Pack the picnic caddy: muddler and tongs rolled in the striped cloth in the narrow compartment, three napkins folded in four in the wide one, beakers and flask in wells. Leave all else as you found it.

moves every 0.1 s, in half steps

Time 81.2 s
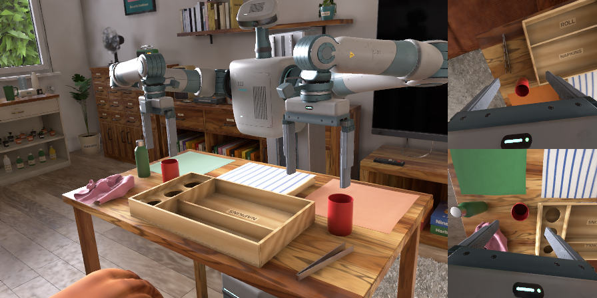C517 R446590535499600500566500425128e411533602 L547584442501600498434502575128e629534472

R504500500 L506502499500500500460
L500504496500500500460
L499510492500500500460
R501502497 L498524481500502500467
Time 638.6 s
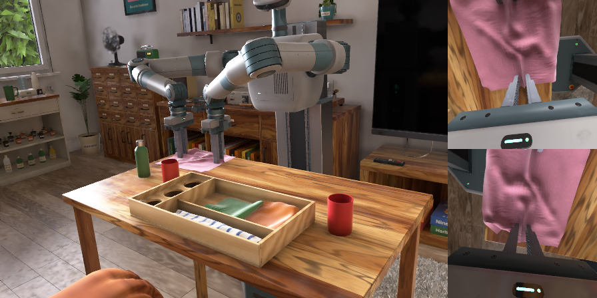C517 R451622622500600501442500419016e410531683 L489622596499600500558500581016e535524522

hold
R505508496500500500497 L502508496500500500497
hold
R505508496499500498497 L502508496498500501497
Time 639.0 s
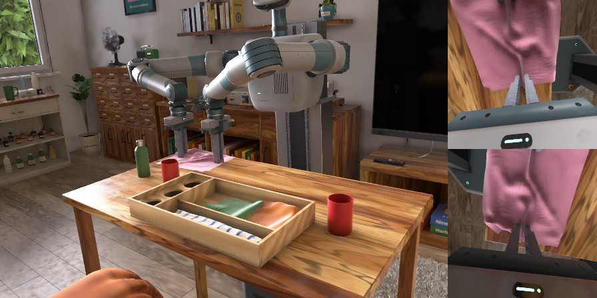C517 R451622622500600501442500419011e410531682 L489622596500600500558500581010e535524522

hold
R505506496499500498497 L503508495500500500497
hold
R503508495500500500497 L503508495500498500497
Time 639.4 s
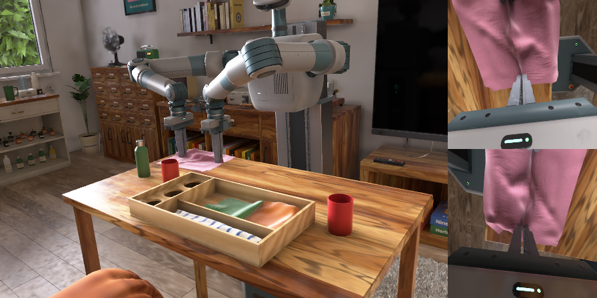C517 R451622622500600500442500419002e410531683 L489622596500600500558500581002e535524522

hold
hold
hold
L503508497
R505506496500500500497
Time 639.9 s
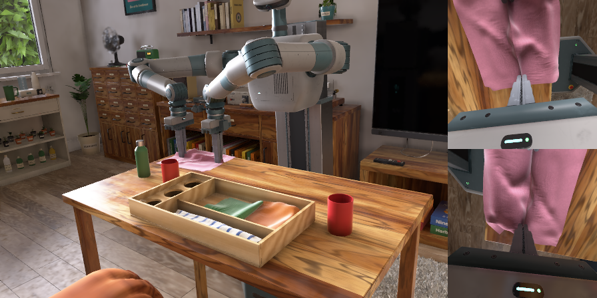C517 R451622622500600500442500419002e410531683 L489622596500600500558500582002e535524522

R503502497 L503504497
R503496497 L503496497
R504482499 L503484497502502499500
R506466501502502499500 L502468499
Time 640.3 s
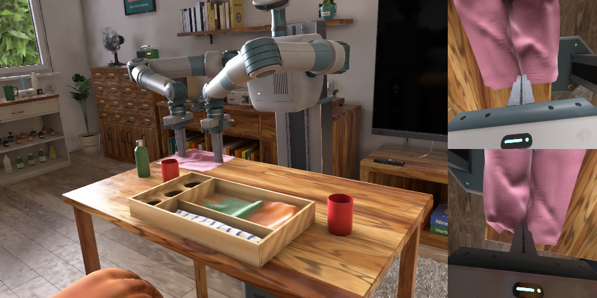C517 R450620622500600500442500419002e410531683 L489620596500600500558500581002e535523522

R505450503503502497500 L502452499503502497500
R504442505505502496500 L500444500503502497500
R505440506505502496500 L498440501505502496500e463464543
R502438509505502496500 L497440505505502496500
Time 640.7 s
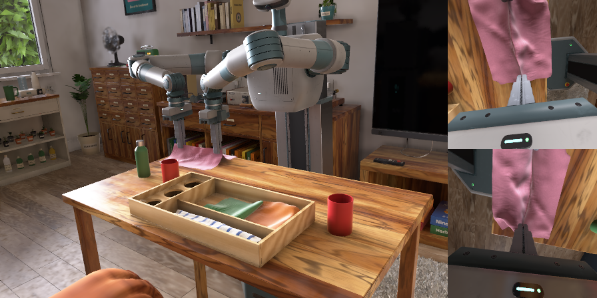C517 R450611623502600502441503420002e411526685 L489611596502600502559497581002e537518521

R504438515506502495500 L495440509506502495500
R502440522508504494500e518482597 L494442515508504494500
R502440524509504492500e517488600 L494444518508504494500
R502442527511504491500e519492601 L494444521509504492500
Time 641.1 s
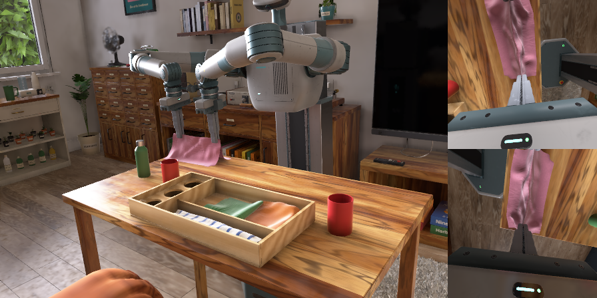C517 R450601627505600506439508421002e411521689 L487601599505600506561492579002e538513522

R501444530511504491500 L493446524509504492500
R501448533514504491500 L493450529511504491500
R501454538515504490500 L494456534512506490500
R502462543515504490500 L495464538515504490500
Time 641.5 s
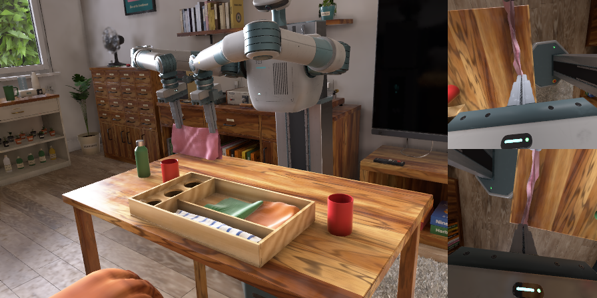C517 R449592633511599513438517423002e413517694 L486592604511599512562484577002e537512523

R503474544514504489500 L498476538515504490500
R503484539512504490500 L499486537514502491500
R504492527509502492500 L502494527509502492500
R504496515507502496500 L503498516
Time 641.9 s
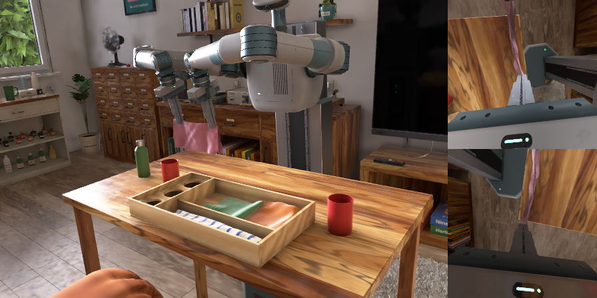C517 R449589640516597518438525426002e414518700 L485589610516597519562475574002e534514525

L502500506
R506498498503500500500
hold
R503500495
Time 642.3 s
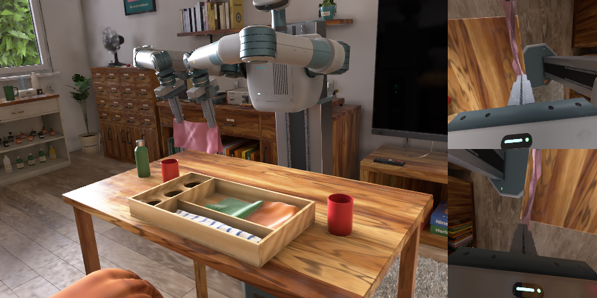C517 R450589641516597520438526426002e414518700 L485589611517597519562474574002e533514526

hold
hold
hold
hold
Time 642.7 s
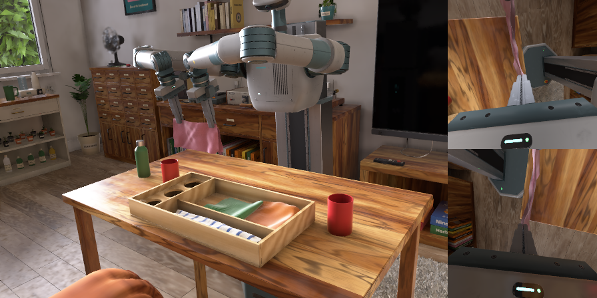C517 R449589641516597520438526426002e414518700 L485589611517597519562474574002e533514526

hold
hold
hold
hold
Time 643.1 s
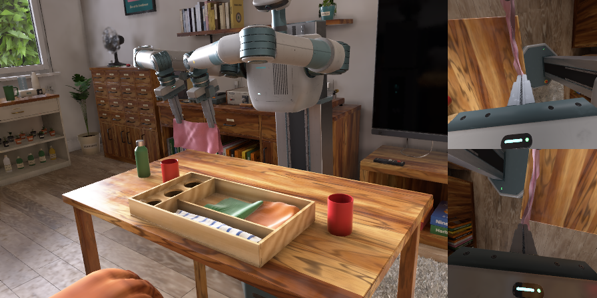C517 R449589641516597520438526426002e414518700 L485589611517597519562474574002e533514526

hold
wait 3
R505502493 L502504496
R504506492 L501508494502500499500
R501516489502500499500 L498518491
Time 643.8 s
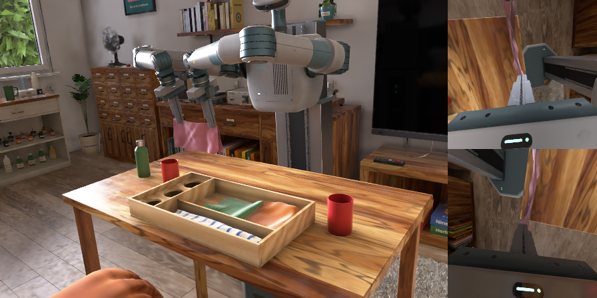C517 R449589641516597520438526426002e414518699 L485589611517597519562474574002e533514525

R496524485503500497500 L495528488503500497500
R492534481 L490538485504500499500
R488540479505500496500 L488544482506500498500e452536545
R484542474505500496500 L484544477505500496500
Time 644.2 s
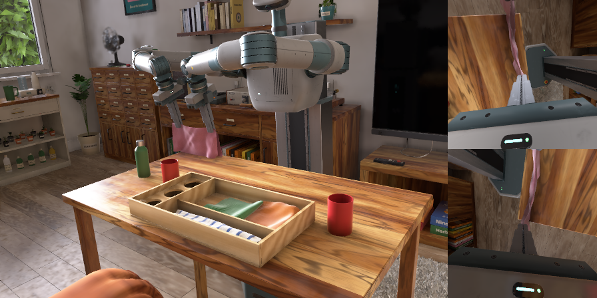C517 R448594639518596522438528427002e413520697 L483594609518596522561472574002e533519524

R483542470506500495500 L481542471506500495500
R479540465506500495500 L479540468506500495500
R477536462506500495500 L476538465506500495500
R475534461506500495500 L475536463506500495500
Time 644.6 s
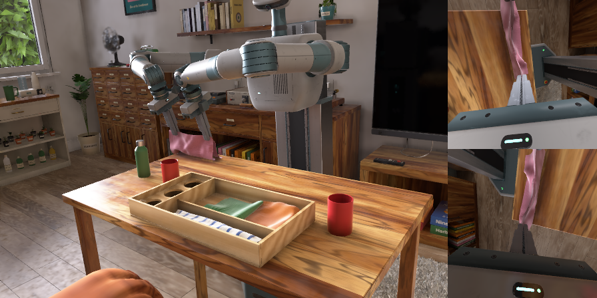C517 R444601634521594526439533428002e411522691 L479600604521594525561467572002e533525524

R475534463506500495500 L475536463506500495500
R475534463506500495500e499520508 L475536463506500495500
R475534463506500495500 L475536463506500495500
R477532462506500495500 L475536463506500495500
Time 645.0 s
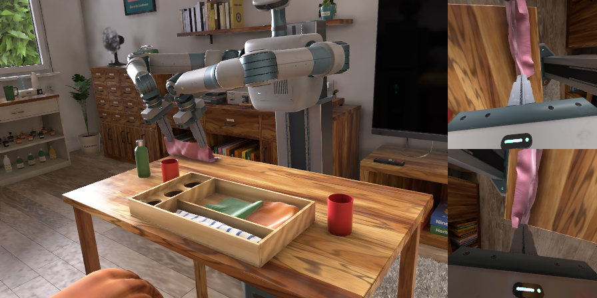C517 R439606629524592529441538429002e411524684 L475606599525593529559462571002e533532524

R477532462506500495500 L475536463506500495500
R477534462506500495500 L476536465508500494500e444536564
R475534463506500495500 L476536465508500494500e445532566
R475534463506500495500 L476534465506500495500
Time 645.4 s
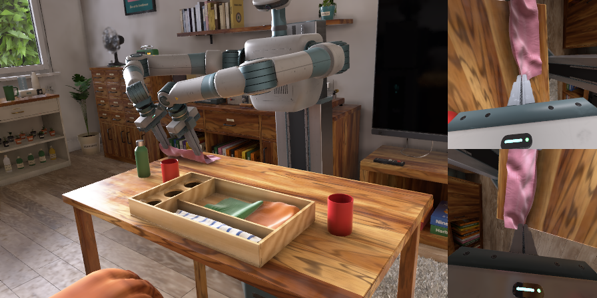C517 R435611623528590533442543431002e410526676 L470611593528590533558457569002e532537525

R475532463506500495500 L476534465506500495500
R479530468506500495500 L479532468505500496500
R483526473505500496500 L483528473505500496500
R489518480503500497500 L489520480
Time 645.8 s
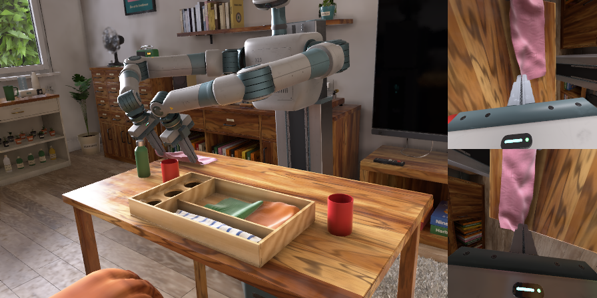C517 R430616618530588537444548433002e410528669 L466616588531588536556453568002e530542528

R494510487 L495514488502500499500
hold
hold
R505502496
hold
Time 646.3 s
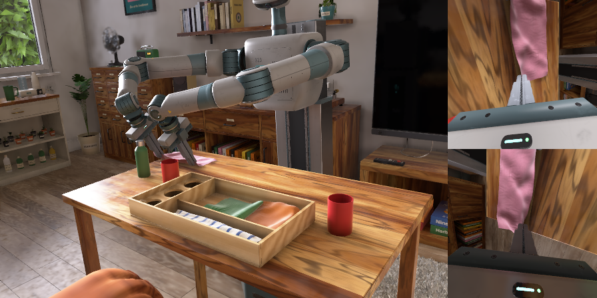C517 R429618616531588537444548433002e410529667 L465618586531588537556452567002e529543528

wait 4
R503500500 L503502500
hold
hold
hold
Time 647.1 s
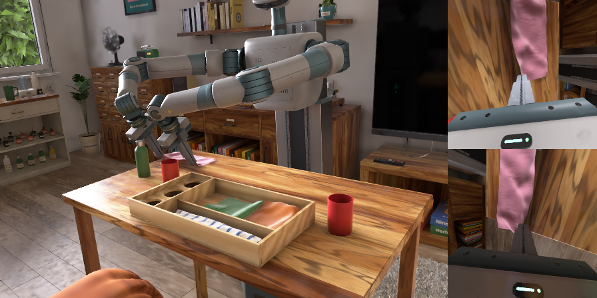C517 R429618617531588537444548433002e410529667 L465618587531588537556452567002e529543529

L504502499
hold
hold
R504502499502500499514 L504502499500500500514
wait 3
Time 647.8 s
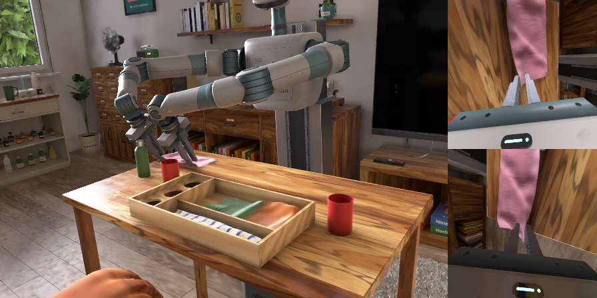C517 R429618617531587537444549433016e410529667 L465618587531588537556452567016e529543529

hold
R505500496
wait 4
R502496496 L502498496
R499490493498502501500 L499490493
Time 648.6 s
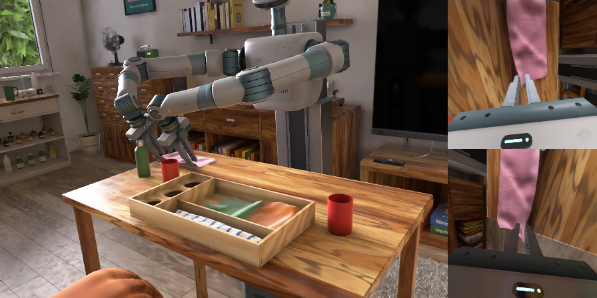C517 R429617616531587537444549433016e410529666 L465617586531588537556452567016e529543529

R494474489 L497474487
R488460489496506501500 L498460481500500503500
R482454497493514501500 L503450479497500505500
R478454505490522500500 L515450480495498509500
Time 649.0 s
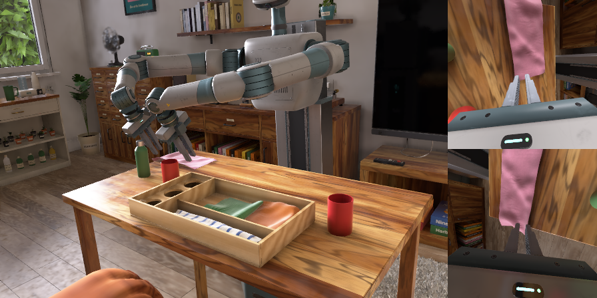C517 R426611615532588533441547434016e410527668 L464611584530588536557453568016e530540527

R478462518487528500500 L526454484492498512500
R479468528486532499500e499506587 L533458486490498516500e492454506
R480474532484534500500 L538462487490498516500e493454504
R480476535483536498500 L541462487490498516500e494450505
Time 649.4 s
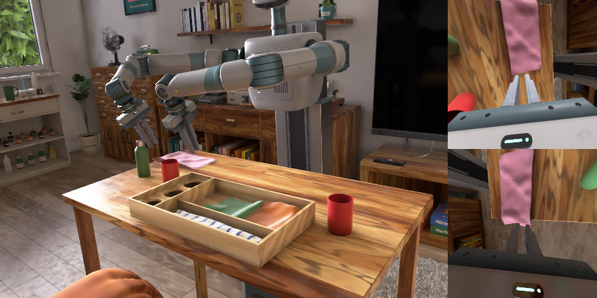C517 R422606620537590520430542443016e410524681 L469603582521593531560462571016e537533520

R481478537482538497500 L544464487490498516500e492458506
R481480534485536494500 L544466487489498515500e495458507
R486488530486536493500 L544472484490498513500e494464508
R489494525488536492500 L546480480493498511500e492468509
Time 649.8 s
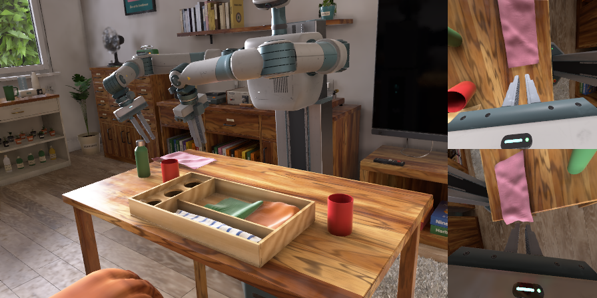C517 R419603626543590504420539455016e413525699 L475598580513596526562472574016e545525513

R492500522488536489500 L546486475495498509500e492474509
R495504519490536485500 L548490473496500508500e488484510
R497508518490534485500 L548494471495500507500e491484508
R497510515492534484500 L547494472495500507500
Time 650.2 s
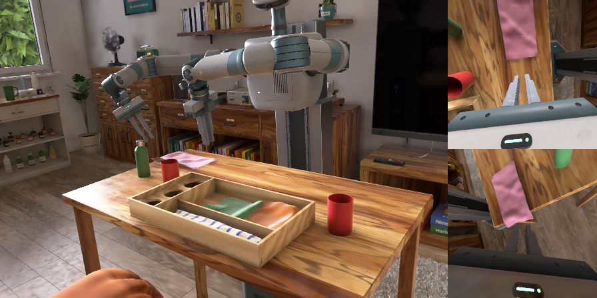C517 R417603629549587489415543469016e416528711 L483596576508597523563477575016e554522508

R498512517492532484500 L548496471497500505500
R500512516493532482500 L548496471497500505500
R500512516493532479500 L550496472497500505500
R498512517493530479500 L550494472495500507500
